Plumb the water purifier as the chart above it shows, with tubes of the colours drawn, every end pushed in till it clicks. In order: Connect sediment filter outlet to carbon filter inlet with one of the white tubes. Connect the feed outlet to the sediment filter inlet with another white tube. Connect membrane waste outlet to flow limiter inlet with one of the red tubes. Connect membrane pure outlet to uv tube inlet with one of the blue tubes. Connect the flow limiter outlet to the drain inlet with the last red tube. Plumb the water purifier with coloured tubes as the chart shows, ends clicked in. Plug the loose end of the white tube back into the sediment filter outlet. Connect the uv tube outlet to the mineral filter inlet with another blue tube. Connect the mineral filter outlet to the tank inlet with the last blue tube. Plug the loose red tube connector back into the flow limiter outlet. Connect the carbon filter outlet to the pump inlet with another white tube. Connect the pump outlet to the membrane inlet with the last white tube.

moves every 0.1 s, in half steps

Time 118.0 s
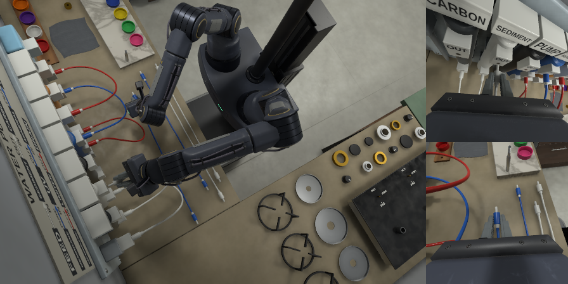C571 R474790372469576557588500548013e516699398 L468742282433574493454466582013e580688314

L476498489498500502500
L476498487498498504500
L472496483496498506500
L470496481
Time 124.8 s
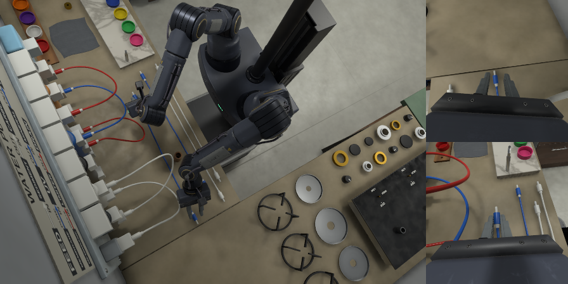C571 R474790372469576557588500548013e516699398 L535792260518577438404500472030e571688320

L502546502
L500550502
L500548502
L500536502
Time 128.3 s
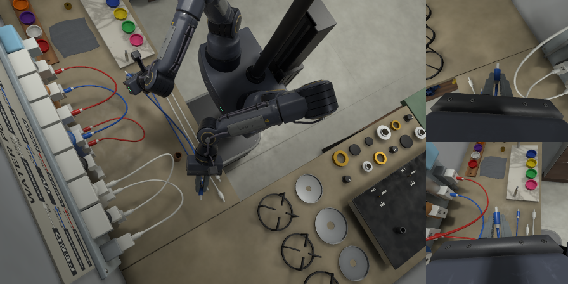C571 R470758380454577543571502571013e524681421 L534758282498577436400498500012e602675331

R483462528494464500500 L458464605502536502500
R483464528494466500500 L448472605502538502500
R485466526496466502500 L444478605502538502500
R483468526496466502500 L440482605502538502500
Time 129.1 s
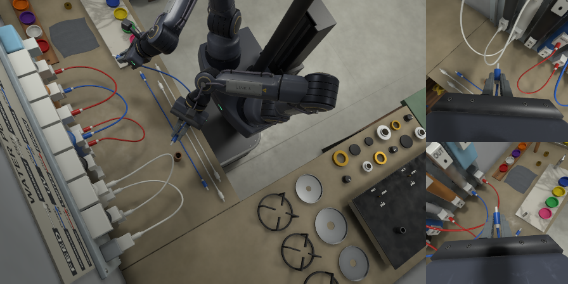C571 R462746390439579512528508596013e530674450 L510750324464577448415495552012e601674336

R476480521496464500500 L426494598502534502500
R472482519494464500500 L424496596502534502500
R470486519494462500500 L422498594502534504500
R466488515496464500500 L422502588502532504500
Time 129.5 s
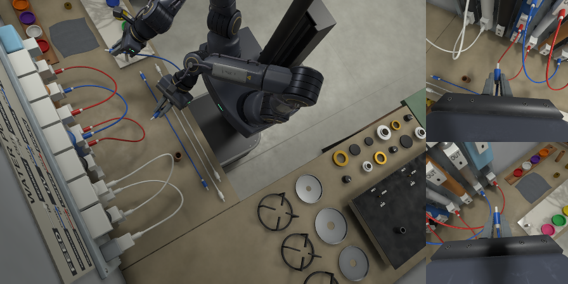C571 R456742394438578492503512599013e534674461 L494749344452577459429493570012e589674339

R464488511496466502500 L418506584500530504500e426516516
R460490503496468502500 L414514574500526502500
R456492499496470502500 L407520568502524502500
R452496489496472500500 L405532556502520502500
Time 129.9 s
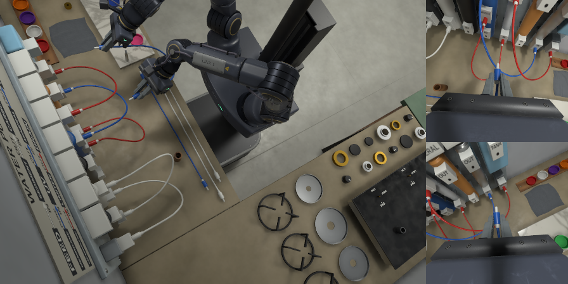C571 R447741395441578476480514597013e534675464 L476752360444577469444492582012e573678343

R450496483496474502500 L405544544500516502500
R451498475498476502500 L407556526500510502500
R453500469498478502500 L410564514500506502500
R459502465498482502500 L416572502
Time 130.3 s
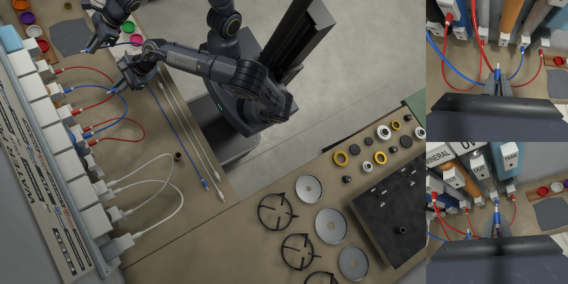C571 R437741390446577465463516592013e527677460 L456763367441577474451492587012e555688348

R463500463498484502500 L422576494
R467500463498486500500 L428576488
R471502465498488500500 L436574481
R479502472498490500500 L452558485
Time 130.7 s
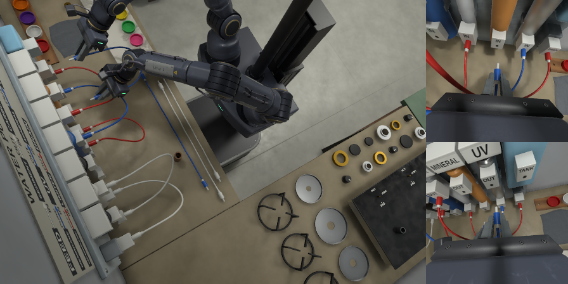C571 R430741384449576459455517588013e518680456 L442777366441577474451492587012e541701352

R488500482 L468538489
R496496490 L486516494
hold
hold
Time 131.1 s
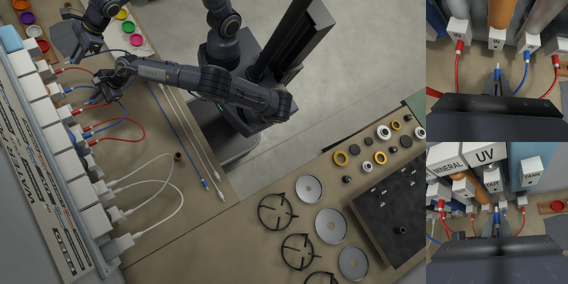C571 R427741380451576457452518586013e516681454 L436784364441577474451491587012e537706353

L504498498
hold
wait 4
R506498498 L504498496
R506498496
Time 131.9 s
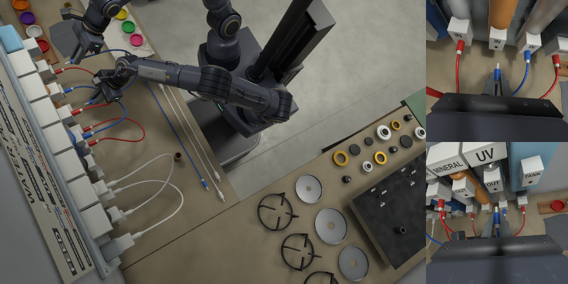C571 R427742380451576457452518586013e516681454 L436784364441576474451491587012e537706353

hold
hold
hold
R496498496500498500500 L498498494
R488496490 L490498486
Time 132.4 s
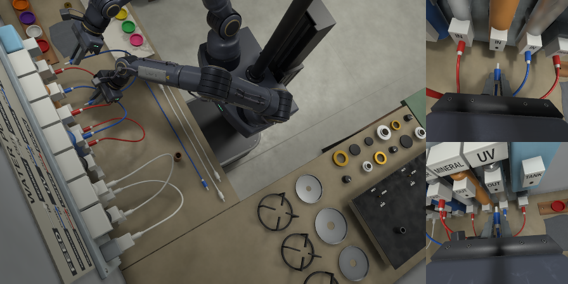C571 R426741380451576457451517586013e515681454 L435784363441576474451492587012e537706352

R474498485 L479500476
R466498479502500500500 L471500471
R464498479 L469500471
R466496479 L467498475500502502500
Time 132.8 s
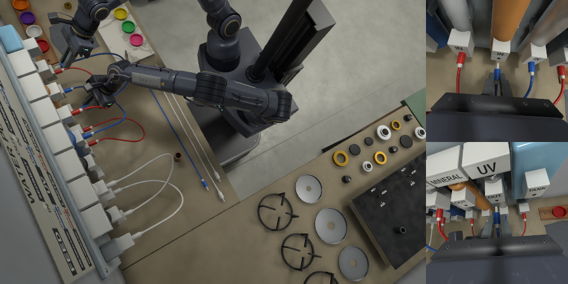C571 R419741376452576457451517586013e510684449 L429784358441577474451491587012e534711350

R470496483 L472496479
R474498485 L476496483
R478498484498500502500 L478496482498498502500
R478498482496500504500 L474496479498498506500
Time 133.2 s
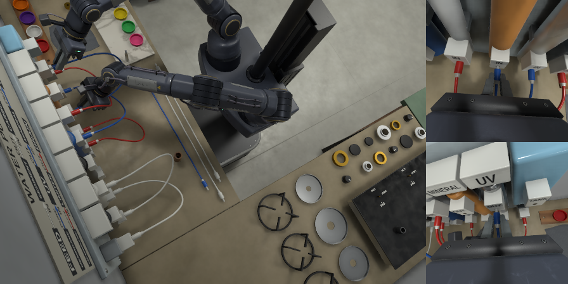C571 R414741374452577458451517586013e505688446 L425784356441577475452492587012e532715349

R472496479496500506500 L469498477
R472496479496500506500 L467496475496500508500
R468496479496500508500 L465496473
R467496477 L463496473
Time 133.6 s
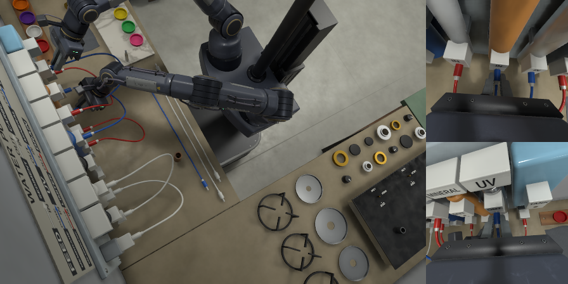C571 R414741373452577458451517586013e503690443 L424784355441577474451492587013e530718350

L467498475496500510500
R472496479
hold
hold
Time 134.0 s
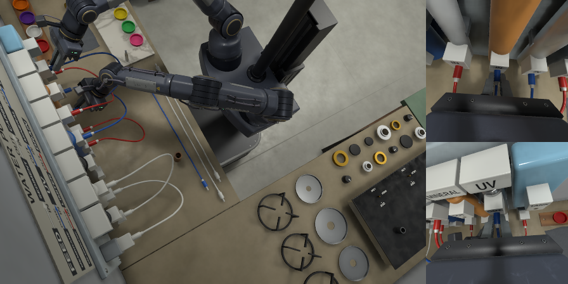C571 R413741373452577458451516586013e502690443 L423784355440576474452492587012e530719350

R484496484 L482498482498500504500e500504492
R492498490496500506500 L492498488500500504500
R500498494496500502500 L502500494500500502500
R508498498498500500500 L508500498500500500500
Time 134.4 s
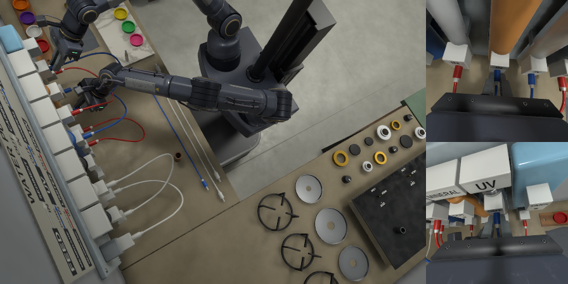C571 R413741373452577457451517586013e503689444 L423784355440576475452491587012e530717348

R508498498 L510500498
R508498498
hold
R508498498500498500500
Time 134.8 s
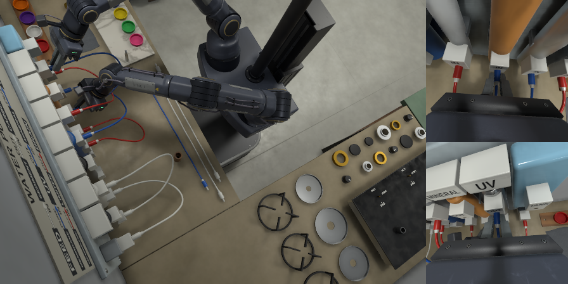C571 R413741373451576457452517586013e504688445 L423784355440576475452491587012e531716348

hold
hold
R510498498500498500512 L510500498500500498514
hold
hold
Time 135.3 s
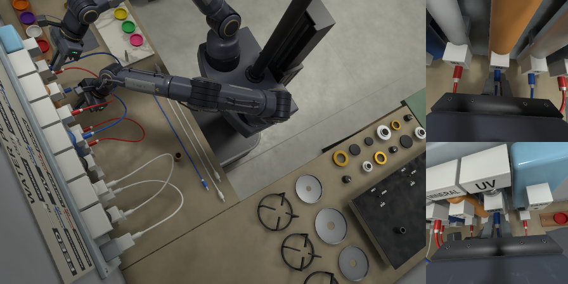C571 R413741373451576457451517586013e505688445 L423784355440576475452491587012e531716348

hold
hold
hold
hold
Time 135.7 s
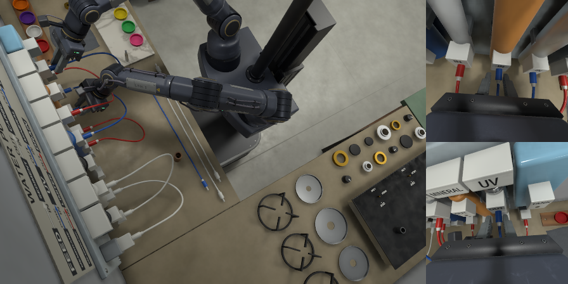C571 R414741373452576457451517585025e505688445 L425784354441576475452491587026e532716348

hold
hold
hold
R506490502 L514486504
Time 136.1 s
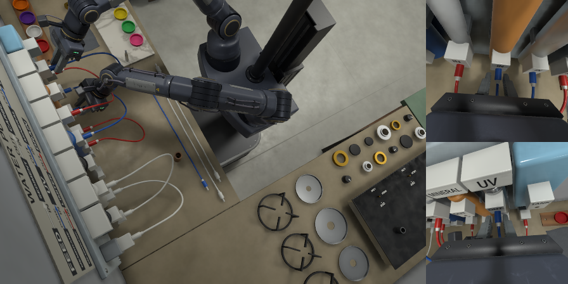C571 R414741373452576457451517585025e505688445 L424784355441577475452491587026e531716348

R508482506 L526472509
R514470514500502500500 L542448521
R520462520502504500500 L557432529
R529458529502508500500 L565418535
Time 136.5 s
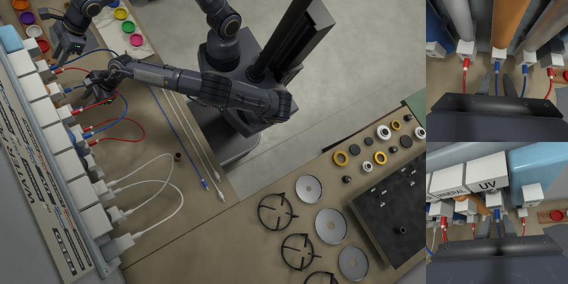C571 R416735376451577458452517586025e507686447 L433774359440576475452491587026e537706348

R535460535502512500500 L569414538500498500503
R543464543502516500500 L573416534
R553468549502518500500 L581418532e562440495
R569472556502522500500 L601422528500492502500
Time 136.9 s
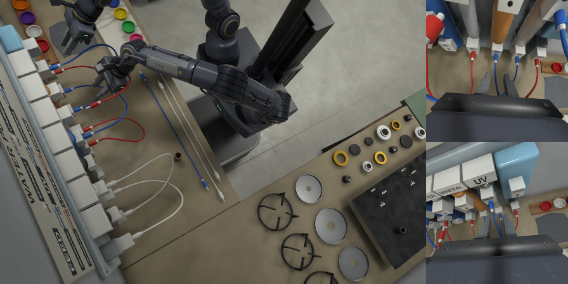C571 R424730385447577465463516591025e517680452 L446759366442578476452491587029e548694348

R583472564504526500500 L618418513496484506500
R581490562504528500500 L608458488498476500500
R573510558504530498500 L597488470500468496500
R575520554504532498500 L599504454500464496500
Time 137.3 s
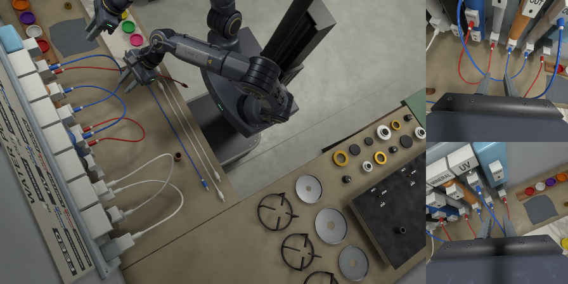C571 R439728397442578476479514597025e532675462 L466750364445577467441492580029e564682348

R577524552506534498500 L605514446498460498500
R571530544506536500500 L603526440498460498500
R563538537506536500500 L597534436498460496500
R557544529504538498500 L594540428500458496500
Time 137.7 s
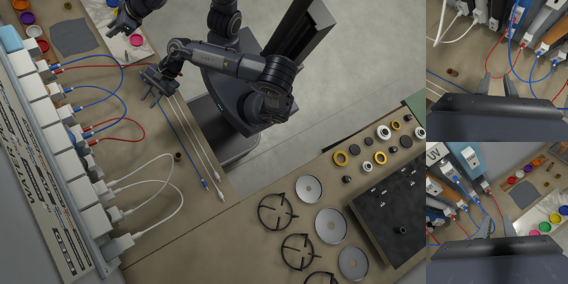C571 R453734406438578494503511599025e539675468 L486755353457577453421493561029e574677347

R553548523504538498500 L592540428500458496500
R546550517504536500500 L590540428500460496500
R544554515504536500500 L588540426498462496500
R540560511504538498500 L588542424498462498500e518500478
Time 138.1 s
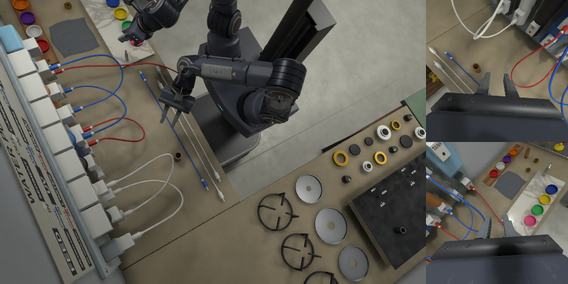C571 R463746411440579514532508594025e538674466 L507764336476578442406496533029e580675344

R536562505504538498500 L584542426500460498500
R532566499506538498500 L584544424500460496500
R532568497506540500500 L582542422500460496500
R532572495504538500500e452510427 L580542422498462498500
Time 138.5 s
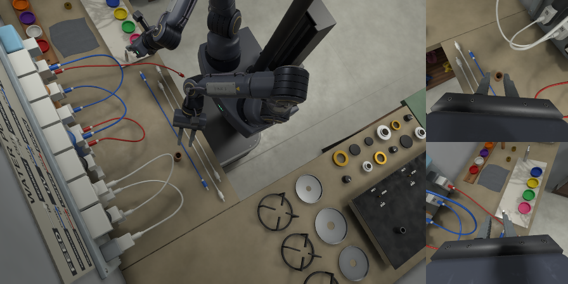C571 R470760410447578533557504582025e531674454 L523773320494578437400497506029e582676340

R530578491504538500500 L578544420498460498500
R528582487504538498500 L574544418498460496500
R528586483504538498500 L570546416500460496500
R528584481504536500500 L562546421500462498500
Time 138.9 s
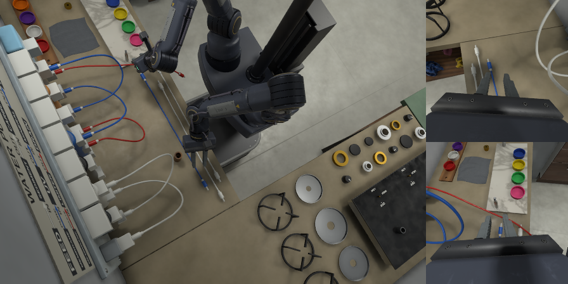C571 R475777408458577548576501565025e521679436 L538783303514577438403499478029e581677335

R528580481504532500500 L554542427500466498500
R524562485502524500500 L539532443498474498500
R516544490500516500500 L527522461498482500500
R508520496 L512510484
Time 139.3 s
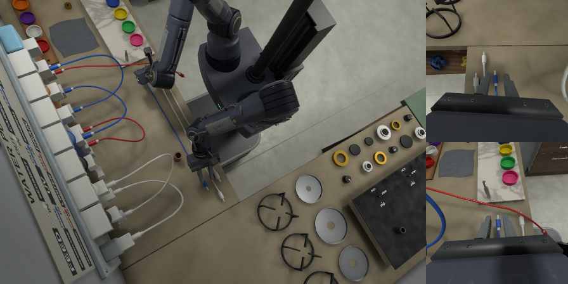C571 R479789404466576555586500552025e515685422 L545790292525577441408500461029e576680331

L506502496500498500500
hold
hold
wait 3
R500500502500502500500 L500500502
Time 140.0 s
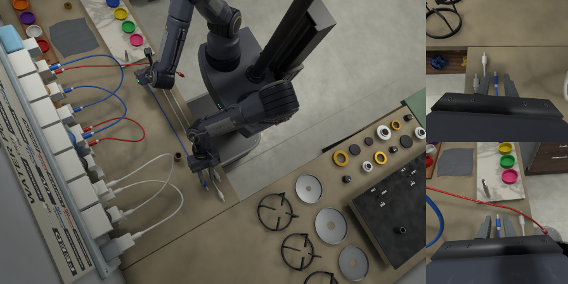C571 R479789404466576555585500552025e515686421 L545790292525577441408500461029e576681331

hold
L500498502
L500498502
hold
R502500502
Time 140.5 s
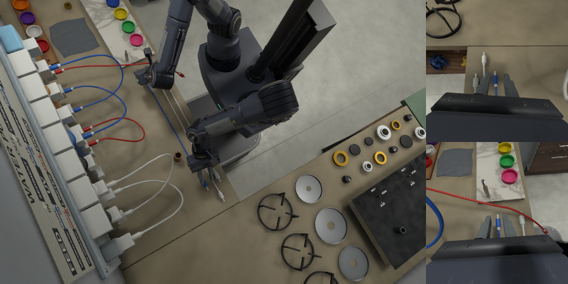C571 R479790405467576556586500551025e515686421 L545790292525577441408500461029e576681331

R502508502 L502508500
R502520500 L502520500
R502536498 L504536500
R504548498 L502548500
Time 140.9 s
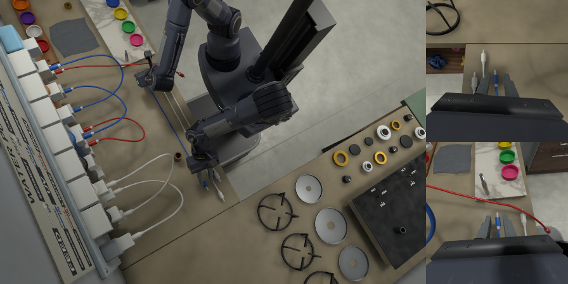C571 R479795404467576556586500551025e514688419 L545795292525577441408500461029e572682331

R504552500 L502552500
R504548500500502500500 L502546500
R502538500 L504536500
R502526500 L502526502
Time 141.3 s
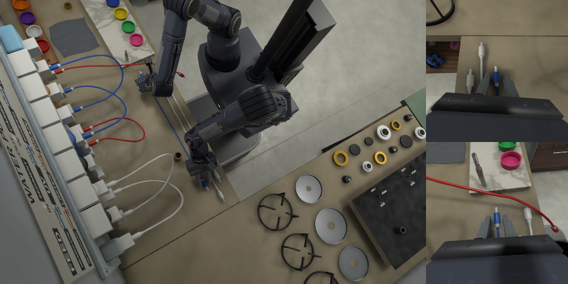C571 R479804404468576556586500550025e511693412 L545804292525577441408500461029e564687330

R502516500 L502516502
R502508502e490508500 L500508502
hold
hold
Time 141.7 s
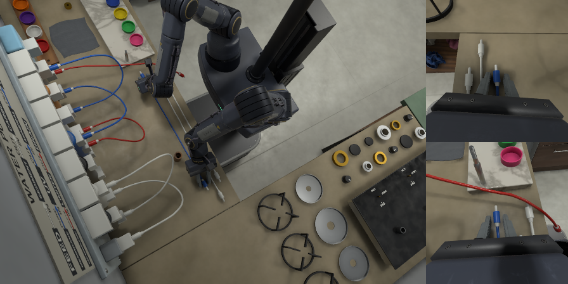C571 R479806404467576556586500550025e509695411 L545806292525577441408500461029e562689330

hold
R502500500500500500474 L502498502500500500471
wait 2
R500498502
hold
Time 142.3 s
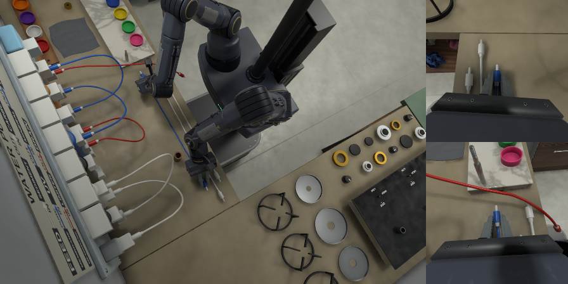C571 R479806404468576556586500550014e509695411 L545806292525577441408500461014e562689330

hold
hold
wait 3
R502484502 L502490500
R502464502 L500478502
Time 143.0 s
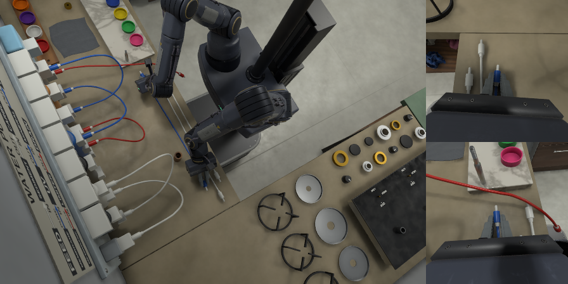C571 R479805404468576556586500550014e509694412 L545805292525577441408500461014e562688330

R500436504500496500500 L498456508500504502500
R496416510498490500500 L494440518500510504500
R492402516498480500500 L485422532502518506500
R486402520496472502500 L475416549502526508500
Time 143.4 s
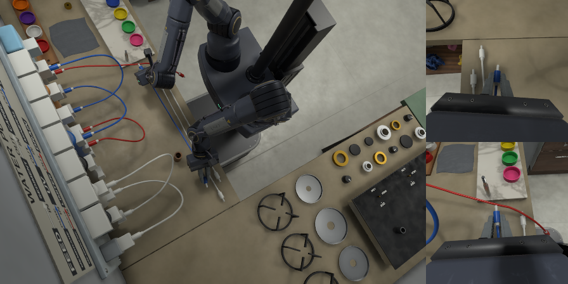C571 R478789405464577552583500556014e516685423 L544794295519578440405498468014e573681332

R481404524496466502500 L465414559502532510500
R475406527496464502500 L457414563502534510500
R471410525496462500500 L449418565504536510500
R466414523496462500500 L441422567504536512500
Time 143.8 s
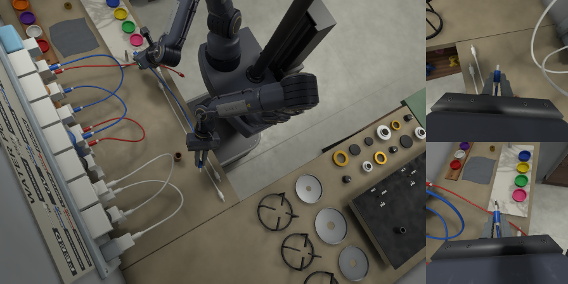C571 R473771410452578539566503575014e525676444 L535777307499580440401492491014e591675335

R463418523496462502500 L435426567504536512500
R458422519496462502500 L429430568504536512500
R456426515496464502500 L423436566504536512500
R452430513496462502500 L417440566504536512500
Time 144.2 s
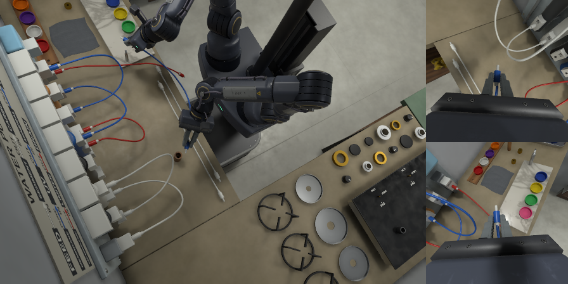C571 R465755414443579523544506590014e534674461 L521763321478580445403484516014e598673337

R450438509496462502500 L411444562504536512500
R448442507496462502500 L409448560504534512500
R448450501496462502500 L405452556504534512500
R448458497496462502500 L403456554502532510500
